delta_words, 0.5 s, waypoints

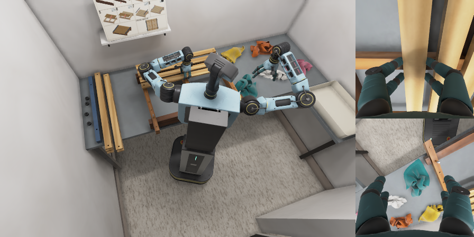R 586 930 823, 0 100 0, -98 0 18, 112, tips 19 -66 131, 19 66 131, -19 66 131, -19 -66 131. L 78 1115 981, -2 100 0, -31 0 95, 39, tips 18 27 130, 19 -28 131, -19 -28 131, -19 27 131. Base. Camera 1245, 2 88 47, 100 -2 0

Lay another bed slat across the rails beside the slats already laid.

R right 0 tipaway 0i500500500 L down 12 tipright 1 close 15t500482495i500529489m500529489r500472490 B500500500
